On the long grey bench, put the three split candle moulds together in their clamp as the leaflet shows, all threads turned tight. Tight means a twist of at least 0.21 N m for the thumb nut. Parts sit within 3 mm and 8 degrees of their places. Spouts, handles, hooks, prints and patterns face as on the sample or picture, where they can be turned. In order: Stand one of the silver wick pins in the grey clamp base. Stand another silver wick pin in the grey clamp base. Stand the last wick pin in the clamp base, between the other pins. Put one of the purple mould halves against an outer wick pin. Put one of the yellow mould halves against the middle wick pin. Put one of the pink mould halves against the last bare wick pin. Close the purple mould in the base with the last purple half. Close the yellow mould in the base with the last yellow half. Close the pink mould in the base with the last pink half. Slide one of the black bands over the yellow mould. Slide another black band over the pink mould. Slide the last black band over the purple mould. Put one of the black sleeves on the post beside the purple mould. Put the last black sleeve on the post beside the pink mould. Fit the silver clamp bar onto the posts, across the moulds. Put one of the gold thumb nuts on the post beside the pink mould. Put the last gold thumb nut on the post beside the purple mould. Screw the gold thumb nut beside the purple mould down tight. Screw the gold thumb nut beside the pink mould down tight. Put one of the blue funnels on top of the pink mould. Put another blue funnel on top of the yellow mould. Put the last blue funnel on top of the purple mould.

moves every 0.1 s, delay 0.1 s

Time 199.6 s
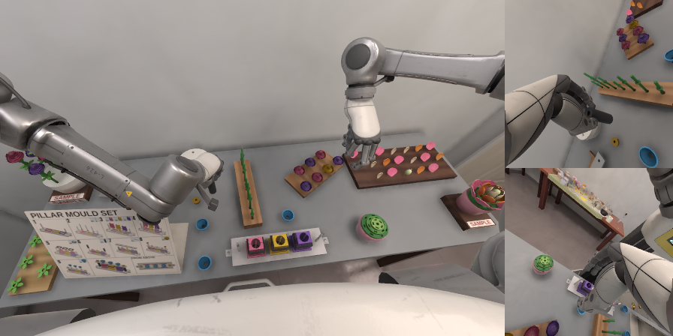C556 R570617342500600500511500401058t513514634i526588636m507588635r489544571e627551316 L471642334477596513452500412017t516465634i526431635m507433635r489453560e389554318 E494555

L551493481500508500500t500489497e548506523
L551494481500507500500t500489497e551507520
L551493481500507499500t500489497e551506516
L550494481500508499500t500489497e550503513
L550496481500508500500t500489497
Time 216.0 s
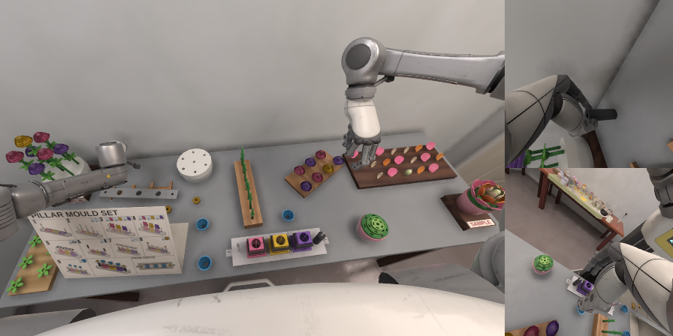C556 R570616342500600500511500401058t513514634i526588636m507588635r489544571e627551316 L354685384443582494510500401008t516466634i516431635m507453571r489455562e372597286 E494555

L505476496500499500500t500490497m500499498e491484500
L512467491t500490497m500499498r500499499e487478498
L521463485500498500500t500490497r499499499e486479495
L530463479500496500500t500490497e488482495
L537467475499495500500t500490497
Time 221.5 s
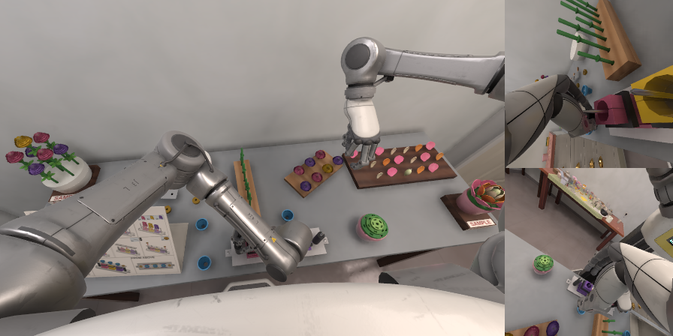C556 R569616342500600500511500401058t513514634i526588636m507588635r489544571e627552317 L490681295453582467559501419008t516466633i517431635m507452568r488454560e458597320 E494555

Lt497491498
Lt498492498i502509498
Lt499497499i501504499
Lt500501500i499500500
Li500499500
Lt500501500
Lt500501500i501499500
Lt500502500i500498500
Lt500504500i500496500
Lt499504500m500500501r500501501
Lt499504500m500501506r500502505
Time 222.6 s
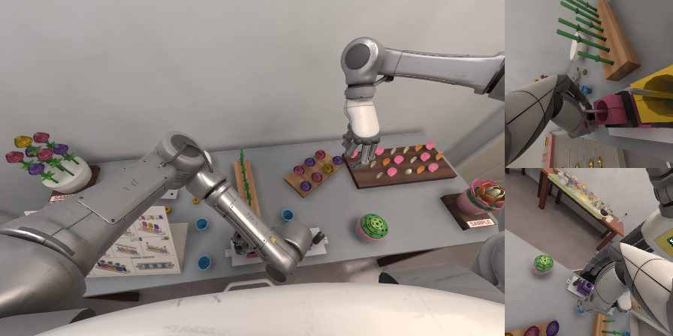C556 R569616342500600500511500401058t513514634i526588636m507588635r489544571e626552317 L490681295453582467559500419014t515469634i517427635m507452568r488454560e457597320 E494555

Lr501501506
Lm500500506r501501506
L499499499i499500500m500500507r501501506
L499496499t500501500r500501505
L499493499m500501504
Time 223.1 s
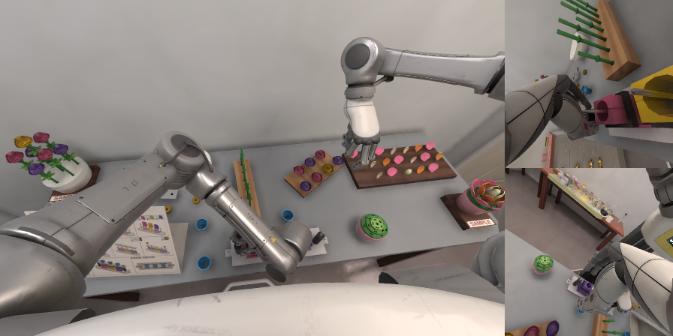C556 R569616342500600500511500401058t513514634i526588636m507588635r489544571e626552317 L490681295453582467559501419018t515473634i517425635m507453575r489456568e457597320 E494555

L499489499m500500502e503489505
L499486498r500500501e504485507
L500485499e504485506
L499488499e504485506
L499492499e504489504
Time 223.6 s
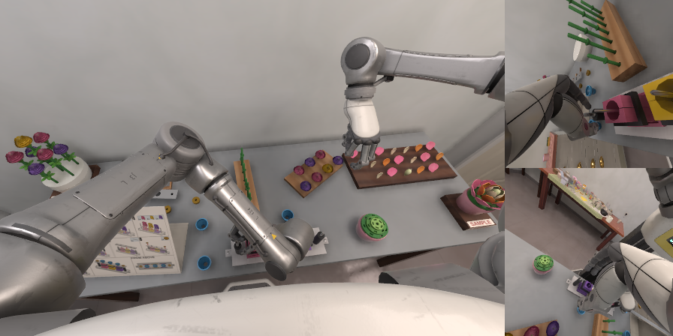C556 R569617342500600500511500401058t513514634i526588636m507588635r489544571e626552317 L490676295454582467559501419019t515474634i516425635m507453580r489456571e458592323 E494555

hold
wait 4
L499500499
hold
hold
hold
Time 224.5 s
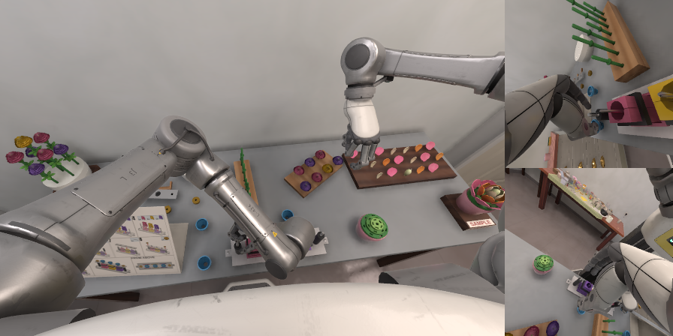C556 R569617342500600500511500401058t513514634i526588636m507588635r489544571e626552317 L490674295453582467559501419019t515474634i516425635m507453580r489456571e459589324 E494555

Lt499503501i500496501m500500503
Lt498512502i500485502m499499517
Lt496524502i503477502m498480542
Lt495529499i507471499m496448550
Lt496525497i506480498m498439537
Li507486497m502460515
Lm503478501
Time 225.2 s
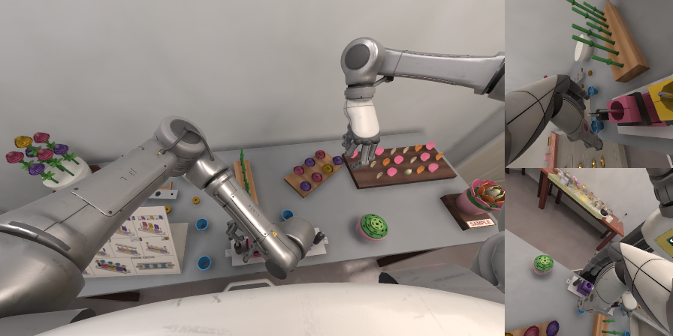C556 R569617342500600500511500401058t513514634i526588636m507588635r489544571e626552317 L490674295453582467559501419086t510504635i522393636m504410634r489456571e459589324 E494555

hold
L498499499t500498501i501502501m501499499
L497492502500502500500t501494501i500507501m500507500e502485506
L494483506500505499500t501491501i500510501m500511500e506469511
L490477512501512498500t502490500i500511500m500511500e508454514
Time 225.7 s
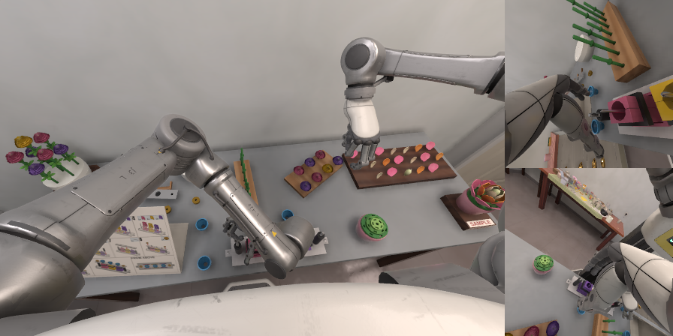C556 R569617342500600500511500401058t513514634i526588636m507588635r489544571e626552317 L489673296453582467558501418101t509508634i526390636m507392635r489456571e460587324 E494555

L484477519502520497500t501493500i500510499m500511500e504448514
L480481522502525496500i500510500m500511500
L479485523501527495500t500498499i500510500m500511500e478470510
L477489523501528495500t501495500i500505500m500505500e471475509
L476493522501528494500t501491500i500504500m500504500e465479507
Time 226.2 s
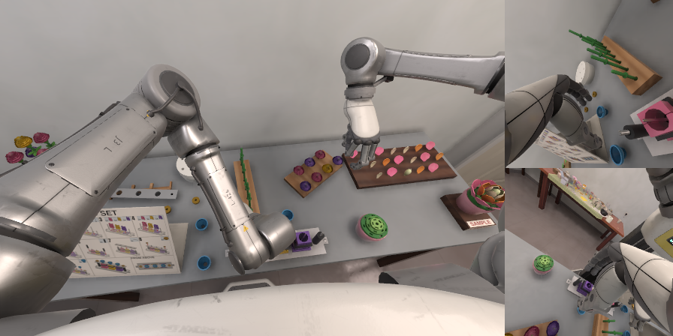C556 R569617342500600500511500401058t513514634i526588636m507588635r489544571e626552317 L481663307450586488524500403073t511498634i526408636m507410635r489456571e457565331 E494555

L476495522500527494500t502490500i500504500e456483505
L476496521500527494500t500499500i500501500m500501500e450483503
L475497520499528494500t500492500i499507500m500505499r500500499e437488498
L474498519498528494500t500499500i500501500m500500499r500501500e422493491
L473500519498527494500t501496500m500499500r500500501e414494483
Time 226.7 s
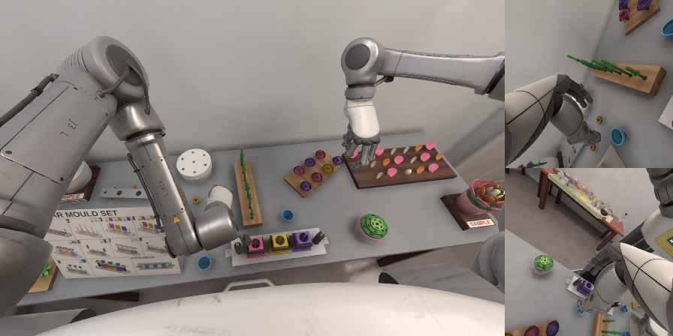C556 R569617342500600500511500401058t513514634i526588636m507588635r489544571e626552316 L470660320459591511472500404060t512489634i526413636m507414635r489456571e433556333 E494555

L472500519498527495500r500500501e413492474
L472501518497528495500e414490465
L471502517496528495500e417490457
L471502517496528495500e429491454
L471501518496527495500
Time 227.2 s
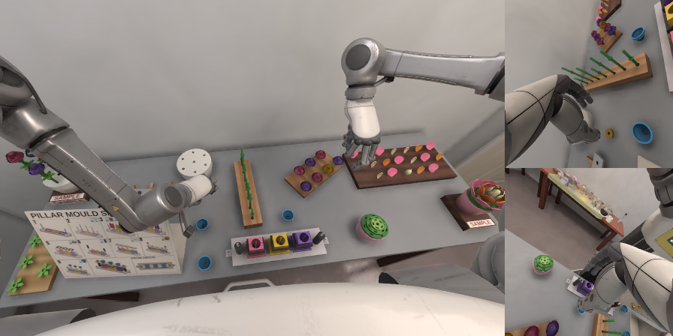C556 R570616342500600500511500401058t513514634i526588636m507588635r489544571e627552316 L457660331476594523428499431056t513485634i526414636m507413635r489457572e390551319 E494555

L471503517495527496500
L471504516495528497500
L469505516494528498500
L465505515494527499500
L464505514494526499500
